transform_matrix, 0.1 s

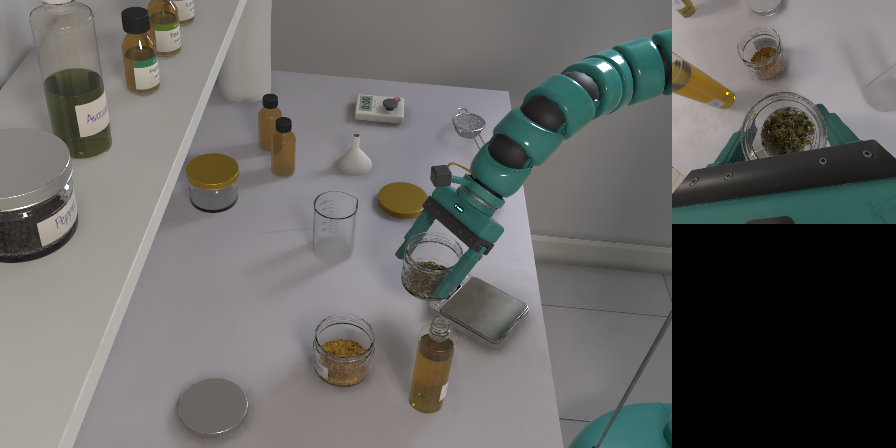R 531 -385 852, 63 -7 -78, -11 -99 1, 83. Camera 1225 168 1665, -52 -56 -64, -76 65 5
matrix: 0.773 -0.107 0.626 0.531 -0.079 -0.994 -0.071 -0.385 0.630 0.005 -0.777 0.852; gripper: 0.083

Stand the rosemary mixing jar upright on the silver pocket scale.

matrix: 0.767 -0.029 0.641 0.494 -0.025 -1.000 -0.015 -0.348 0.641 -0.004 -0.768 0.841; gripper: 0.068
